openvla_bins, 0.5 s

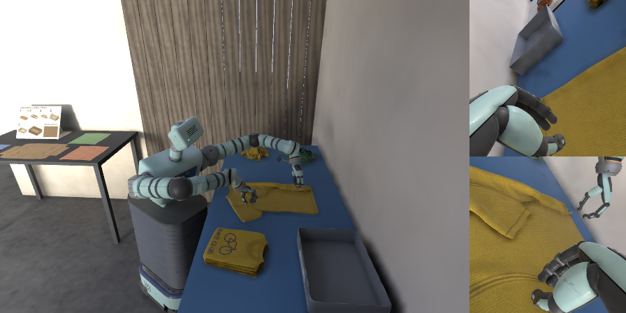R 71 233 1378, 3 91 42, 92 -18 33, 14, tips 13 28 103, 18 52 104, 3 57 104. L 337 155 1461, 4 90 43, -29 -40 87, 16, tips 13 -26 103, 18 -54 105, 3 -56 105. Base. Camera 848, -2 -91 -42

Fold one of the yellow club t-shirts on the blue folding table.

122 139 114 126 68 100 64 128 128 128 128 129 128 128 128 128 143 151 104 128 148 134 67 128 128 128 128 128 128 128 128 128 128 128 128
